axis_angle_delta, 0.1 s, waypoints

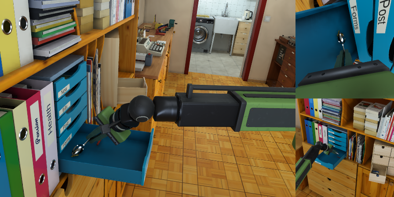R 863 89 972, 67 -32 -67, 68 -9 72, 6. Camera 609 831 1461, 9 -91 -39, -99 -14 8

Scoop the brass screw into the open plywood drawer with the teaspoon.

position: -3.2 4.6 0.0; rotation: 0.01 0.00 -1.00 27.3; gripper: 0.5
